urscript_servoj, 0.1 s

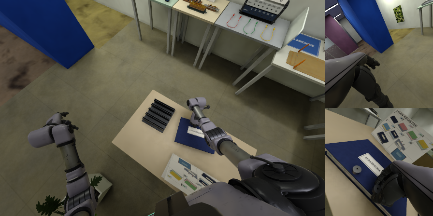R joints 17 12 48 24 -101 -162, 318 -366 829, 0 0 -100, -88 47 0, 22, tips 15 25 125, 22 62 126, 5 61 126, -11 40 66, -27 38 59. L joints 14 23 95 10 -68 27, 575 432 1112, 14 -6 -99, -92 -39 -11, 96, tips 15 12 123, 26 -105 124, 5 -106 125, -16 -106 122, -40 -102 103. Torso joints 679. Base. Camera 212 -21 1766, 34 -14 -93, -37 -93 0
servoj([0.2947, 0.2086, 0.8417, 0.4201, -1.7682, -2.8289]) # right
rq_move(197) # right
set_thumb([0.015, 0.025, 0.125]) # right
set_index([0.022, 0.062, 0.126]) # right
set_middle([0.005, 0.061, 0.126]) # right
set_ring([-0.011, 0.040, 0.066]) # right
set_little([-0.027, 0.038, 0.059]) # right
servoj([0.2527, 0.3944, 1.6666, 0.1752, -1.1872, 0.4762]) # left
rq_move(0) # left
set_thumb([0.015, 0.012, 0.123]) # left
set_index([0.026, -0.105, 0.124]) # left
set_middle([0.005, -0.106, 0.125]) # left
set_ring([-0.016, -0.106, 0.122]) # left
set_little([-0.040, -0.102, 0.103]) # left
set_torso([0.679])
set_base([0.000, 0.000, 0.0000])

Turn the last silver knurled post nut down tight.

servoj([0.2880, 0.2168, 0.8502, 0.4498, -1.7547, -2.7935]) # right
rq_move(239) # right
set_thumb([0.015, 0.025, 0.124]) # right
set_index([0.021, 0.056, 0.125]) # right
set_middle([0.005, 0.057, 0.125]) # right
set_little([-0.027, 0.038, 0.060]) # right
servoj([0.2546, 0.3945, 1.6665, 0.1754, -1.1886, 0.4759]) # left
